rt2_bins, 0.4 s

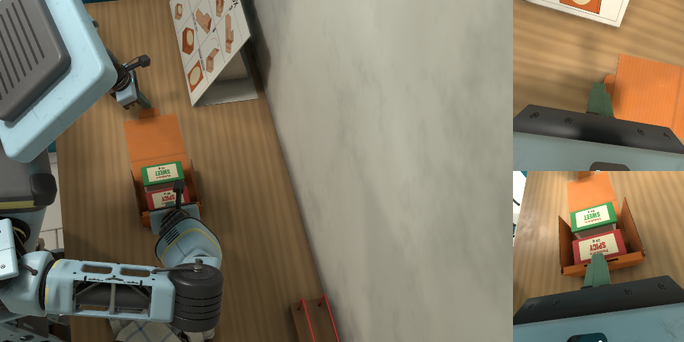R 389 6 847, 4 71 -70, 100 -6 0, 0. L 406 366 805, 47 -3 -88, -8 -100 -1, 0. Base. Camera 246 -793 2281, 22 49 -84, 95 -30 7

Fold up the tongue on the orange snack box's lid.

0 128 128 128 128 128 128 254 129 136 129 128 128 128 255 128 128 128
